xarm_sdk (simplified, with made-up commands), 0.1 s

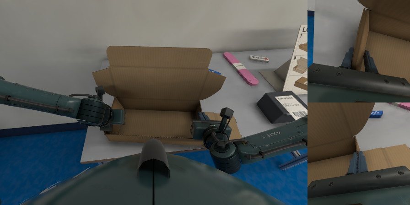R 411 -183 58, 90 -3 -44, -4 -100 -1, 2. L 411 148 27, 46 -4 -89, -4 -100 2, 29. Base. Head 0 50. Camera 102 -2 499, 65 0 -76, 0 -100 0
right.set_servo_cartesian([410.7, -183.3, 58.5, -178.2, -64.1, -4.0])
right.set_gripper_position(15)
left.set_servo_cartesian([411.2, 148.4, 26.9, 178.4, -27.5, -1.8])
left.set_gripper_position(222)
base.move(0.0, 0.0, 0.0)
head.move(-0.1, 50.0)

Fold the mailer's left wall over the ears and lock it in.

right.set_servo_cartesian([413.7, -182.5, 56.6, -178.3, -63.6, -4.0])
right.set_gripper_position(0)
left.set_servo_cartesian([413.4, 149.2, 25.2, 178.3, -27.1, -1.8])
left.set_gripper_position(152)
base.move(0.2, 0.1, 0.0)
